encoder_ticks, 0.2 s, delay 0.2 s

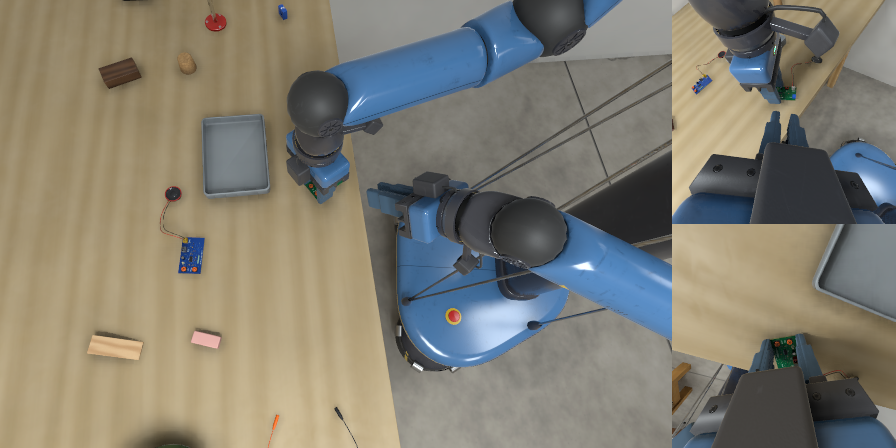R joints -26 20 72 2 -92 -14, 503 -1 17, -2 3 -100, 64 -76 -3, 34. L joints -23 -24 119 12 -47 -40, 407 43 95, 62 -43 -65, -74 -60 -31, 13. Torso joints 733. Camera 502 280 650, -5 -32 -95, -100 -4 7
1753,2270,2871,2071,1002,1888,34,1791,1770,3406,2188,1512,1590,13,733

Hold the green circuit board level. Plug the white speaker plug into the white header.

1743,2273,2855,2049,1012,1896,24,1792,1770,3406,2188,1513,1589,13,733
